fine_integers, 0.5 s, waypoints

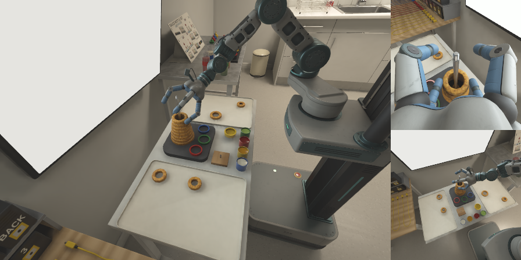R 630 161 188, 50 72 -47, 39 -68 -62, 107, tips 0 -62 157, 63 0 158, 0 63 158, -63 0 158. Base. Camera 351 716 632, 25 -69 -67, -96 -29 -6
62982,16141,18826,-21672,-1998,-8395,10672,0,-6249,15741,6275,0,15763,0,6324,15755,-6309,0,15791,0,0,0

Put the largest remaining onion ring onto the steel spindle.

61595,13916,19885,-21672,-1998,-8395,11989,0,-6953,15748,6983,0,15770,0,6874,15755,-6962,0,15793,10,0,3
